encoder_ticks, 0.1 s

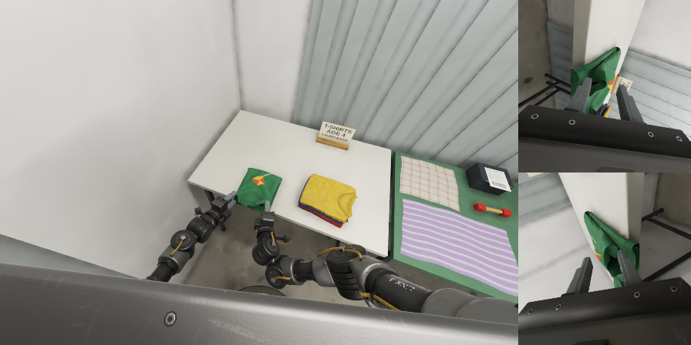R joints 29 -4 -116 53 67 -51 -25, 499 16 51, 93 6 -35, -36 11 -93, 42. L joints -4 9 -13 78 -13 -1 -83, 531 163 51, 85 -39 -34, 33 -9 94, 42. Torso joints 914. Base. Head 6 54. Camera 123 8 821, 59 6 -81, 10 -99 0
2376,2007,726,2647,2814,1471,1758,42,2008,2151,1902,2939,1897,2033,1107,42,914,0,0,2048,2116,2662

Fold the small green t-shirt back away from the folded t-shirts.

2384,2007,744,2634,2779,1483,1780,42,2030,2144,1897,2913,1899,2034,1105,42,914,0,0,2048,2115,2662
